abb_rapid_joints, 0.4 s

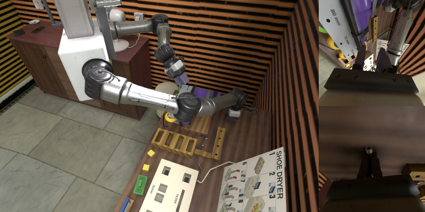R joints 72 23 -85 42 -100 76 43, 685 -279 13, 0 0 -100, -40 -92 0, 6. L joints 88 9 -91 115 48 -66 -27, 433 -154 242, 45 -55 -71, 44 -55 71, 30. Torso joints 322. Base. Camera 150 -894 878, 14 68 -72, 97 -23 -3
T_ROB_R: MoveAbsJ [71.5,23.3,-84.8,42.2,-99.9,76.1,42.8], vmax, fine, tool0;
T_ROB_R: g_MoveTo 6.0;
T_ROB_L: MoveAbsJ [88.2,9.1,-91.0,114.9,48.4,-65.6,-26.6], vmax, fine, tool0;
T_ROB_L: g_MoveTo 29.8;
Set_torso [322.0];
Set_base [0.0,0.0,0.0];

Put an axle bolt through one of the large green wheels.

T_ROB_R: MoveAbsJ [73.7,24.6,-83.7,43.8,-97.1,79.8,31.7], vmax, fine, tool0;
T_ROB_R: g_MoveTo 0.0;
T_ROB_L: MoveAbsJ [88.2,9.5,-90.9,114.6,48.9,-64.9,-27.6], vmax, fine, tool0;
Set_base [-0.1,-0.1,0.0];
